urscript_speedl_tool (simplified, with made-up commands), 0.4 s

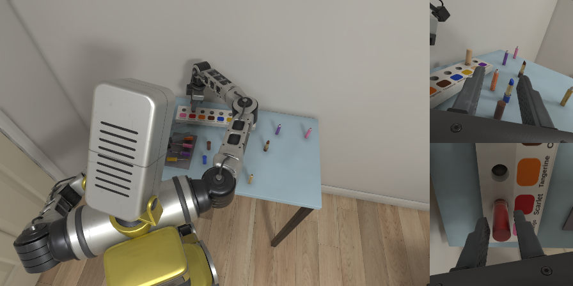R -71 931 818, -20 98 -2, 12 0 -99, 30. L -89 850 618, 94 0 33, 33 -1 -94, 40. Base. Camera 999, 3 84 55, 100 -3 0

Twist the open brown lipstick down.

right: speedl(in_tool([0.026, 0.043, -0.150, -0.02, 0.08, -0.78]), a=5)
right: rq_move(185)
left: speedl(in_tool([0.000, 0.000, 0.000, 0.00, 0.00, 0.00]), a=5)
left: rq_move(163)
set_base([0.000, 0.000, 0.000])
